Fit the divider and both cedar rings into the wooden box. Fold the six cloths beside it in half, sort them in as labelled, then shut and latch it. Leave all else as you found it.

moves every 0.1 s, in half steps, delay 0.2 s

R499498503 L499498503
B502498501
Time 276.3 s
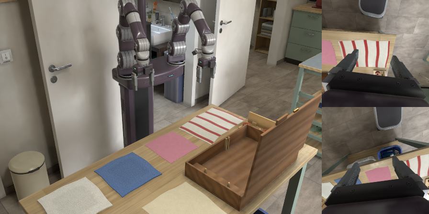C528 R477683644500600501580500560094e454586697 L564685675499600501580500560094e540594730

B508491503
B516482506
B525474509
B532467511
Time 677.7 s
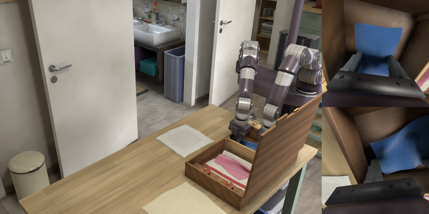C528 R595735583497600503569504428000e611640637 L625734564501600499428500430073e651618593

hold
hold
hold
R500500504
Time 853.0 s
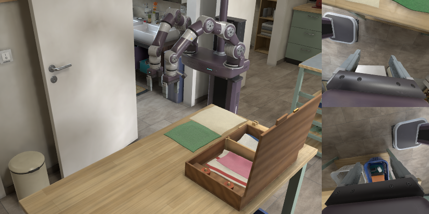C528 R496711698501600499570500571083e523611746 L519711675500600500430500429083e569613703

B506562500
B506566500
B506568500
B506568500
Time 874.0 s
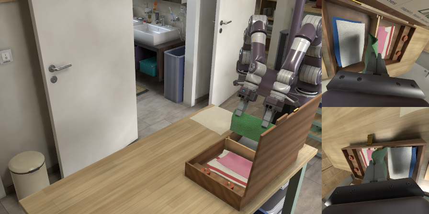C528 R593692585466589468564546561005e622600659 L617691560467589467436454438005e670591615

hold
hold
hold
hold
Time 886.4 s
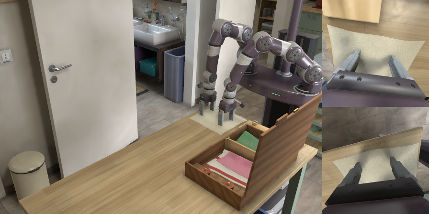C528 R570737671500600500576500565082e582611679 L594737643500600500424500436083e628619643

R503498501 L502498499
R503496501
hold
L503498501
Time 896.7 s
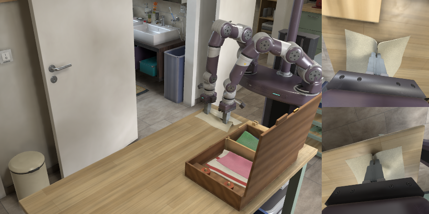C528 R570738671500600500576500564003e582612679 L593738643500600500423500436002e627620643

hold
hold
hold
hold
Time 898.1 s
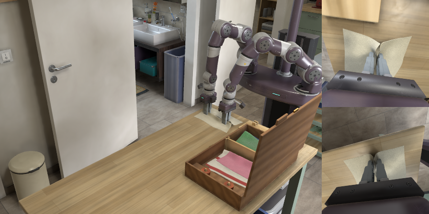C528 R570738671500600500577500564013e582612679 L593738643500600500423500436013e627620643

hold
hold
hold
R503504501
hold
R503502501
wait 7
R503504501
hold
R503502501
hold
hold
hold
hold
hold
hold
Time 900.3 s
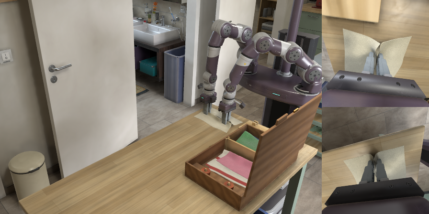C528 R570738671500600500576500564013e582612679 L593738643500600500423500436013e627620643

hold
hold
R503504501
hold
R503502501
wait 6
R503504501500500500511 L504504500500500500510
hold
R503502501
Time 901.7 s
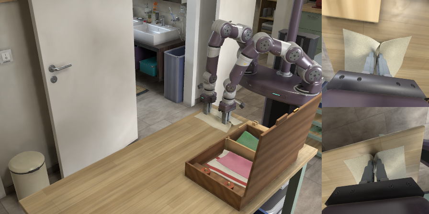C528 R570738671500600500576500564013e582612679 L593738643500600500423500436013e627620643

hold
R503502501500500500510 L504504500500500500510
hold
hold
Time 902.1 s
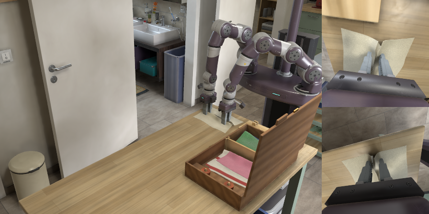C528 R570738671500600500577500564033e582612679 L593738643500600500423500436033e627620643

hold
R503502501501500502511 L504506500500500500511
hold
L504504500
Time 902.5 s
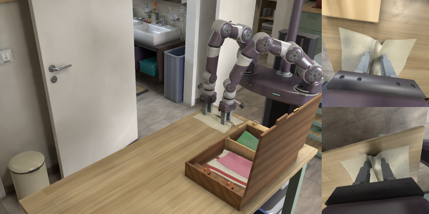C528 R570738671500600500577500564044e582612679 L593738643500600500423500436044e627620643

hold
R503504501498500501510 L504504500498500501510
hold
R503502501
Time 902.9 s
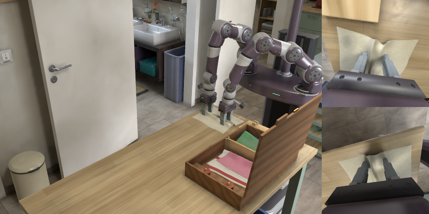C528 R570738671500600500577500564054e582612679 L593738643500600500423500436054e627620643

hold
R502502499500500500511 L504504500500500500511
hold
hold
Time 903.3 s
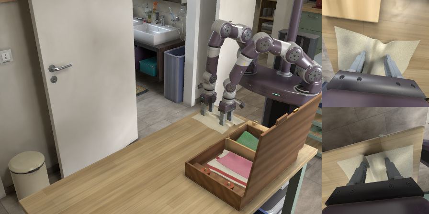C528 R570738671500600500577500564065e582612679 L593738643501600500423500436064e627620643

hold
R502502499498500501510 L504504500501500502511
hold
hold
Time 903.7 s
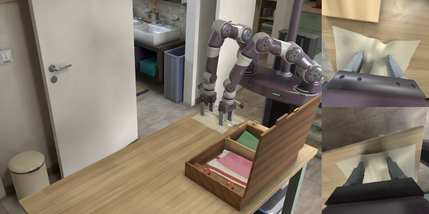C528 R570738671500600500577500564075e582612679 L593738643500600500423501436075e627620643

hold
R503502501500500500510 L504506500498500501509
hold
L504504500
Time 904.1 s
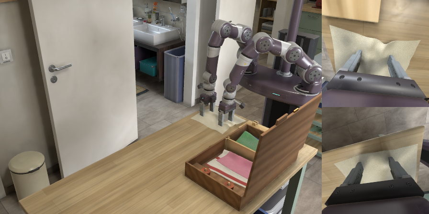C528 R570738671501600500577499564084e582612679 L593738643500600500423500436084e627619643

hold
R502502499499500503504 L504504500498500501504
hold
hold
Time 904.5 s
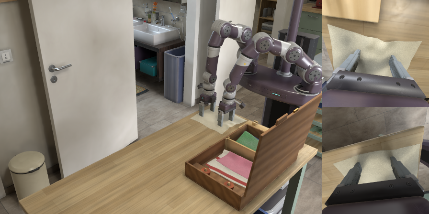C528 R570738671500600500577500564088e582612679 L593738643500600500423500436087e627620643

hold
R504492500498498501500 L504494500501498502500
R504484500498498501490 L504486500501498502489
R502484499498500501489 L504486500
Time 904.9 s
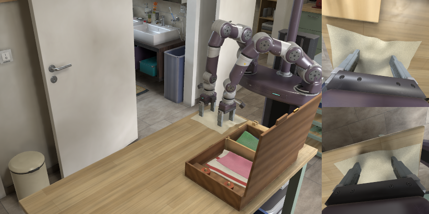C528 R570738671500600500576500565088e582611679 L593737643501600500424501435088e628619643

L504492500
R503496501
hold
hold
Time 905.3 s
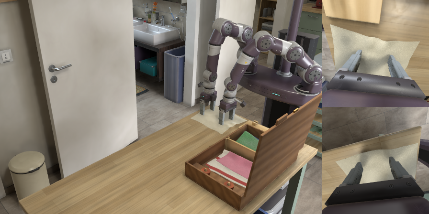C528 R570736671500600499576500565077e583610680 L594736643500600500424500435076e628618643

hold
R504498498501500502489 L503498501498500501489
hold
R504498500
hold
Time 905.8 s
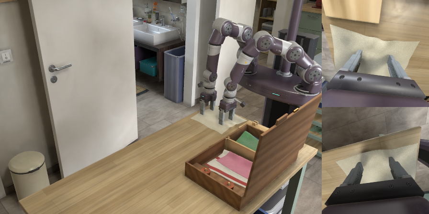C528 R570736671500600500576501565066e583610679 L594735643500600500424499435065e629618643

hold
R502498499500500500488 L502498499500500500489
hold
hold
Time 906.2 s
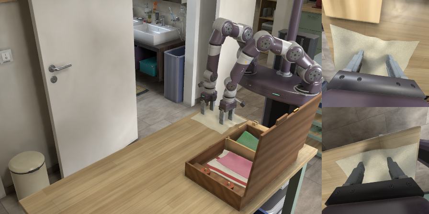C528 R570736671500600500576501565055e583609679 L594735643500600500424499435055e628618643

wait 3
R504498500 L505498502
hold
R504498500
hold
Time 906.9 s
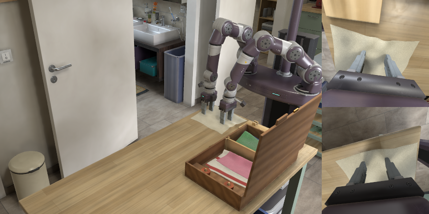C528 R570736671500600500576500565054e583609679 L594735643500600500424500435054e629617643

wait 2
R503502501 L503502501
R503504501 L503504501
R502506499 L502506499
R502506499 L502506499
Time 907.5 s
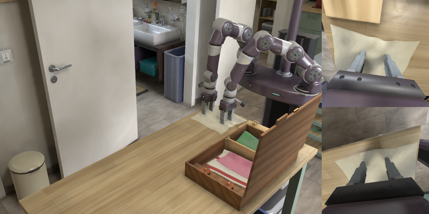C528 R571736671500600500576500565054e583610679 L594736643500600500424500435054e628618643

R503506501 L504506498
R503506501 L503506501
R503506501 L503506501
R503498501 L503498501
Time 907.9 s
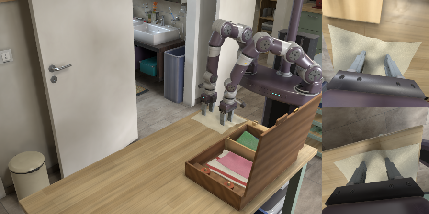C528 R570738671500600500576500565054e582611679 L594737643500600500424500435054e628619643

hold
R502498499
hold
hold
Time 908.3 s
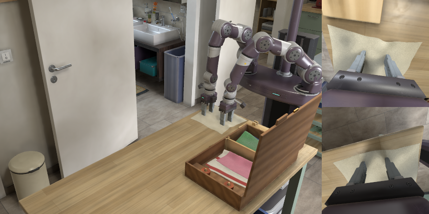C528 R570738671500600500576500565054e582611679 L594737643500600500424500435054e628619643

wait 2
L502500499
R502500499 L502502499
R502502499
R502504499 L502504499
L502504499501500502500
hold
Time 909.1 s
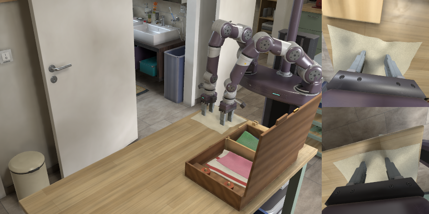C528 R571738671500600500576500565054e582612678 L594737643500600500424500435054e628619643

R502502499
L502502499
hold
R502502499498500501490 L503502501498500501490
hold
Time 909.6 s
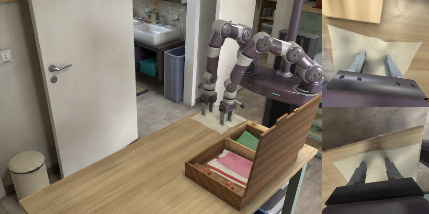C528 R570738671500600500576500565054e582612678 L594737643500600500424500435054e628619643

hold
L502504499501500502500
R502502499498498501490 L502504499501500502490
R502502499498500501490 L502502499501500502490
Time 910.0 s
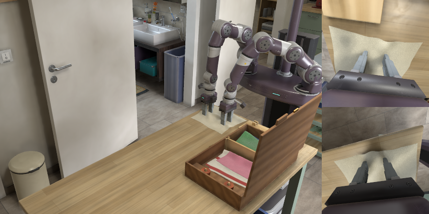C528 R571738671500600500576500565044e582612679 L594737644500600500424500435045e628619643

R501502497500500500492 L502502499498500501491
hold
hold
R501500497499500503500 L502504499
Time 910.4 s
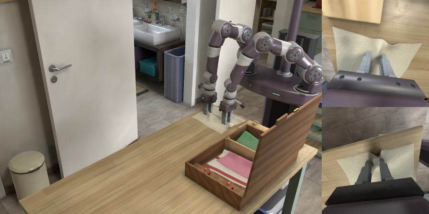C528 R571738671501600500576499565027e582612679 L594737643500600500424500435026e628619643

R502502499499500503490 L502504499500500500490
L502504499500500500490
R500502500500500500492 L504504500500500500493
hold
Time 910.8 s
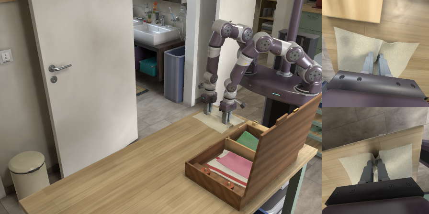C528 R571738671500600500576500565017e582612678 L594737643499600500424499435016e628619643

hold
hold
R502502499498500501495 L504502500500500500495
L504504500500500500495
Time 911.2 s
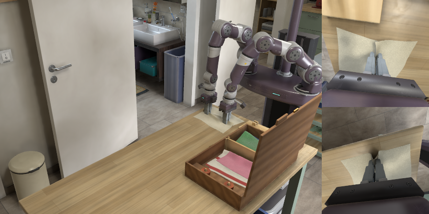C528 R571738671500600500576500565009e582612678 L594737643499600500424499435009e628619643

L504506500
hold
hold
hold
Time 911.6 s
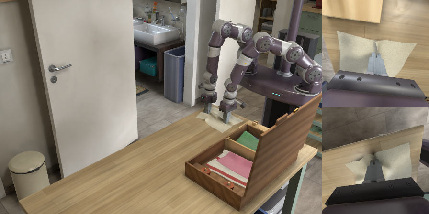C528 R571738671500600499576500565002e582612679 L594737643499600500424499435002e628619643

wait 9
R502504499
hold
R502502499
hold
hold
hold
hold
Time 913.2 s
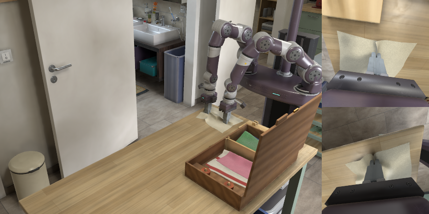C528 R571738671500600499576500565002e582612679 L594737643499600500424499435002e628619643

hold
hold
hold
hold
hold
hold
R502504499
hold
R502502499
hold
hold
hold
hold
hold
hold
hold
hold
hold
hold
R502504499
hold
R502502499
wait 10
R502496499 L504496498
R503490501 L504488500501500497500
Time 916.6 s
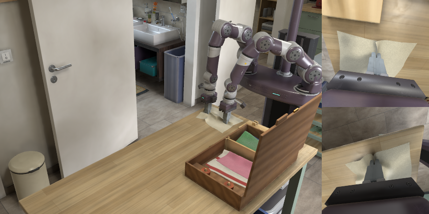C528 R571738671500600499576500565002e582612679 L594737643499600500424499435002e628619643

R503484501 L503482501
R503480501 L503480501
R504476500503500501500 L504478500
R504472500 L504472498
